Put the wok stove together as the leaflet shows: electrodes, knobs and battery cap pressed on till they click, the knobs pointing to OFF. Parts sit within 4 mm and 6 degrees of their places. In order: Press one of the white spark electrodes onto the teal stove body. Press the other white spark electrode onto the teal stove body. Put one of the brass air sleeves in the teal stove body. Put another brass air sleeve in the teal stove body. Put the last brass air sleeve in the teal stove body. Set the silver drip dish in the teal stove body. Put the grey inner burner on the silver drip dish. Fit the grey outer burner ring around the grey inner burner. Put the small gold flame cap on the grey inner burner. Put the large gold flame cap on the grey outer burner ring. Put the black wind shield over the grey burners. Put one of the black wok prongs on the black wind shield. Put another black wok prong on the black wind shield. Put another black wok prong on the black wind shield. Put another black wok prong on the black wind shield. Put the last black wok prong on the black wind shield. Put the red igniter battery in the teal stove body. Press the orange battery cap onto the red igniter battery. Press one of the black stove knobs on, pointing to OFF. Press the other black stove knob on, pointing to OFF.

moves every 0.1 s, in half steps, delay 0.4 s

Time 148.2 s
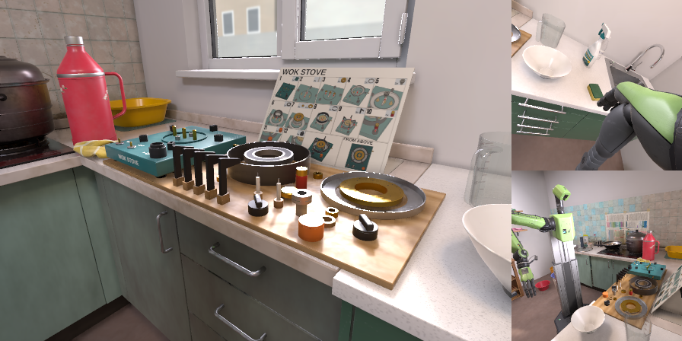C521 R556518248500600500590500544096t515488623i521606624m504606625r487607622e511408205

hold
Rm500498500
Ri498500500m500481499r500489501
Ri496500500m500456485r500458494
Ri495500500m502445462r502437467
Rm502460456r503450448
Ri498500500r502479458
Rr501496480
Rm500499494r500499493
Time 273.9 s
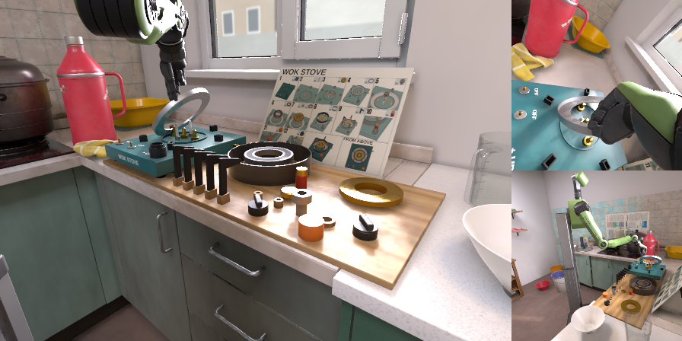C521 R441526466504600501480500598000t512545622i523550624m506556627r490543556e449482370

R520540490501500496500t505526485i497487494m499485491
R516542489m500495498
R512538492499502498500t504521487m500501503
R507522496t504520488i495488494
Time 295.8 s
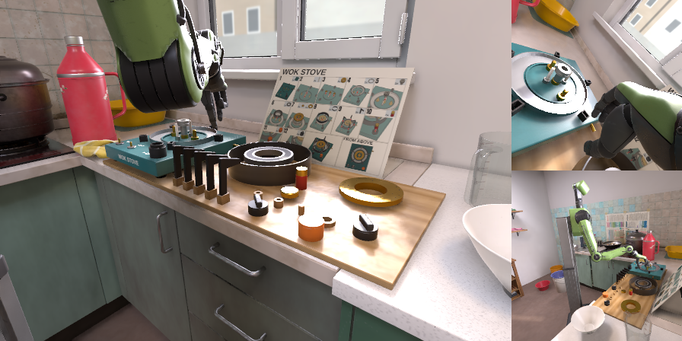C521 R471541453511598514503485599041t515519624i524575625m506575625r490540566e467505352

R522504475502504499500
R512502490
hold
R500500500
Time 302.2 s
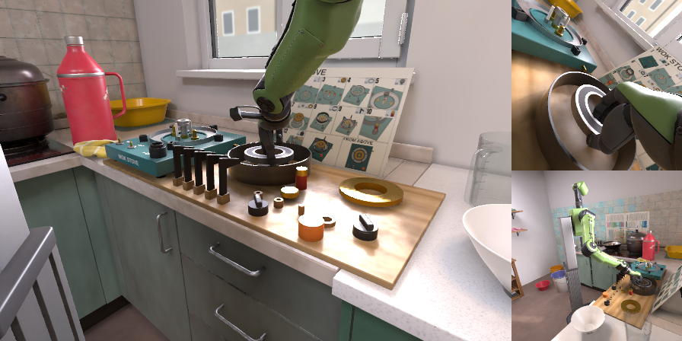C521 R505559428510598516494485599022t515529624i523567626m507567626r490540562e519474338

R457438562512512499500
R454440565515514500500
R455444563513516501500r500501499
R460448557511514501500
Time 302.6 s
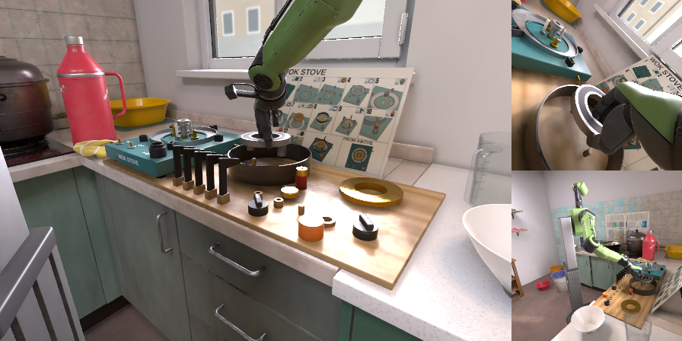C521 R503548432511598517493484599023t515529624i524566626m506567626r490540559e524465342

R469456546509510502500
R480468533506508500500r500502499
R491480519
hold
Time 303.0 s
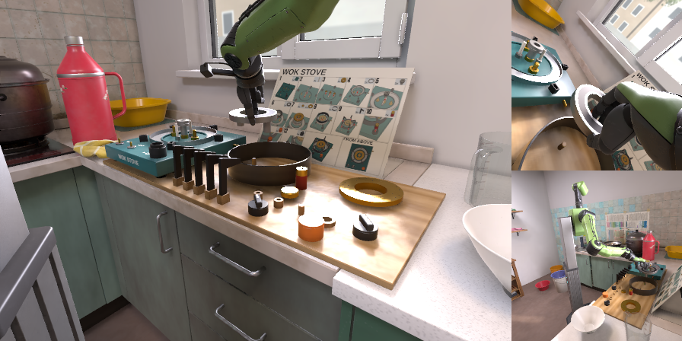C521 R493535445514596524504476597023t515529624i524566626m506567626r490542556e520472347

hold
R501496502
hold
B500500505
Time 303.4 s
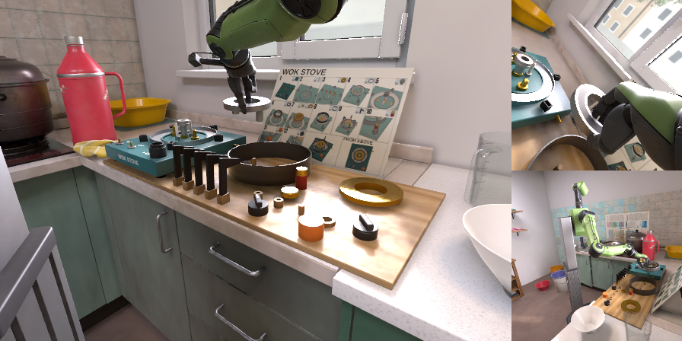C521 R490530451515595526509473596023t514529624i524566626m506567626r490543556e515478350

B500500518
R499494502502500499500 B500500536
B500500551
R495496505 B500500560
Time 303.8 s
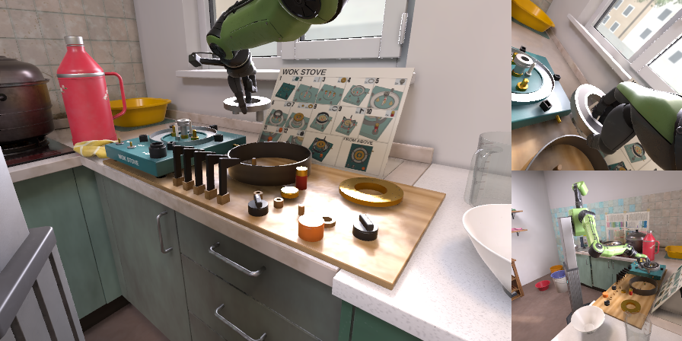C521 R490530451515595526509473596023t515529624i524566626m506567626r490544555e515478350

B500500562
R498496501 B500500557
B500500547
B500500533
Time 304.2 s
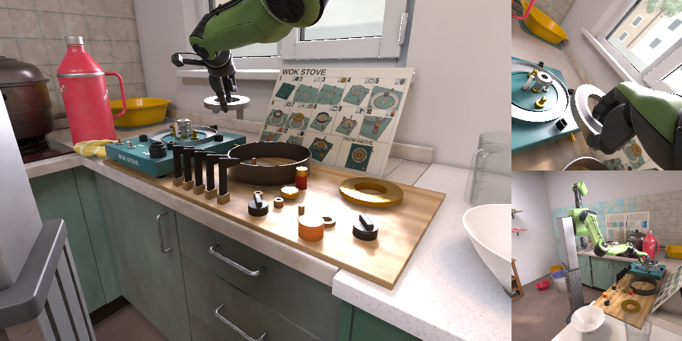C521 R473530459511595528497472596023t515529624i524566626m506567626r490544555e511478359

B500500515
R504496501m499479490
hold
hold
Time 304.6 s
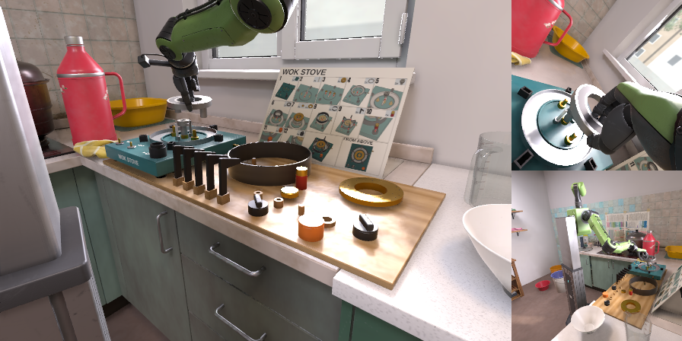C521 R448530466507595529482473594023t514529624i524566626m506567626r490544555e502478375

hold
hold
R493502504500504500500
R484510511498508499500
